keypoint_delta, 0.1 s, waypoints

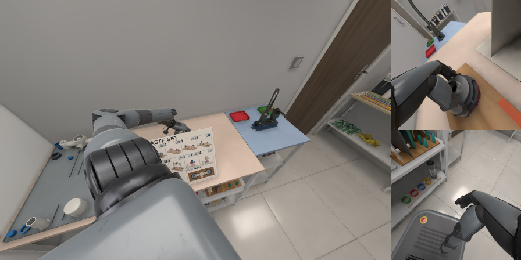R 152 983 -51, -52 85 8, 78 43 46, 96, tips 17 -13 122, 29 106 123, 6 107 125, -18 107 121. L -92 698 611, 0 100 2, -97 1 -25, 81, tips 16 4 124, 28 -94 127, 6 -94 125, -14 -43 56. Base. Head 54 46. Camera 1569, 0 72 70, 100 0 0

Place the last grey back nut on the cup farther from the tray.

R499500499501500501501499501t500500500i500500500m500500500r500500500 L499500500519501505484500496t500494501i500502500m500503500r500500500 B500500500 E499500
